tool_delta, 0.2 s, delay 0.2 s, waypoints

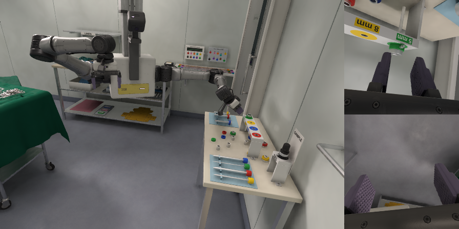R -272 280 850, 0 100 0, -94 0 -33, 94. L 458 485 1146, 72 68 16, -25 3 97, 34. Base. Camera 1464, 3 43 90, 100 -7 0

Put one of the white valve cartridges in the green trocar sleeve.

R500500500 L523491495484522479500 B500500500
